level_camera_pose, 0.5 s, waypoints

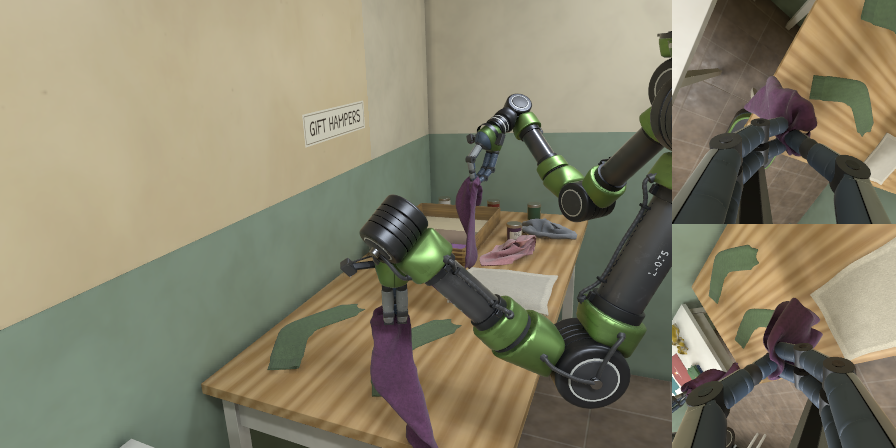R 366 348 1462, -38 89 -26, 73 46 50, 0, tips 0 -14 142, 12 0 144, -12 -1 146. L 67 432 844, 1 97 26, 4 -26 97, 0, tips 0 9 144, 12 -4 146, -12 -4 146. Base. Camera 1500, -2 29 96, 100 8 0
R591587615462589474573546550000t500500500i500500500m500500500 L517608461501597526504474597000t500500500i500500500m500500500 B500500500

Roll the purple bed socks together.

Rt500517492i500486492m500483490 L517609461501597524505476597000t500477487i500518490m500517491
